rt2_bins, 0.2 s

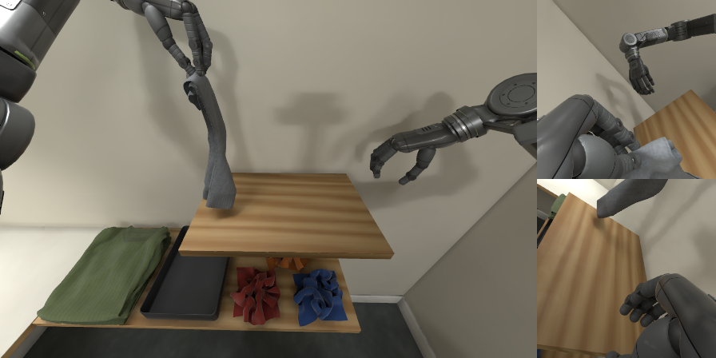R 444 -302 457, 5 12 -99, 34 93 13, 44, tips 15 17 125, 21 77 125, 4 76 126, -12 77 122, -28 79 109. L 481 137 681, 0 -27 -96, 0 96 -27, 0, tips 16 -38 126, 22 -54 127, 3 -53 126, -13 -47 121, -27 -49 109. Base. Head 0 35. Camera 80 -1 707, 81 0 -58, 0 -100 0

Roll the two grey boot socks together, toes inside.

0 128 128 128 128 128 128 138 128 128 128 128 128 128 128 128 128 128 128 128 128 128 128 128 128 128 128 128 128 255 128 128 128 128 128 128 128 128 128 128 128 128 128 128 128 128 128 128 128 128
